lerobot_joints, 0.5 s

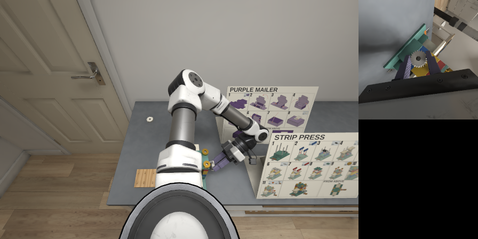R joints -1 98 124 104 57 103 14, 495 -152 71, -40 74 -54, -80 0 59, 36. Torso joints 689. Base. Head 0 50. Camera 247 0 676, 64 0 -77, 0 -100 0
{"j1.pos": -1.2, "j2.pos": 98.1, "j3.pos": 124.4, "j4.pos": 103.8, "j5.pos": 57.4, "j6.pos": 103.1, "j7.pos": 13.7, "grip.pos": 33, "t1.pos": 688.6, "forward.pos": 0.0, "left.pos": 0.0, "turn_left.pos": 0.0, "pan.pos": 0.1, "tilt.pos": 50.1}

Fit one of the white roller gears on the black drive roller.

{"j1.pos": -3.0, "j2.pos": 98.6, "j3.pos": 124.9, "j4.pos": 105.6, "j5.pos": 58.1, "j6.pos": 102.6, "j7.pos": 13.9, "grip.pos": 0, "t1.pos": 688.7, "forward.pos": 0.0, "left.pos": 0.0, "turn_left.pos": 0.0, "pan.pos": 0.1, "tilt.pos": 50.0}
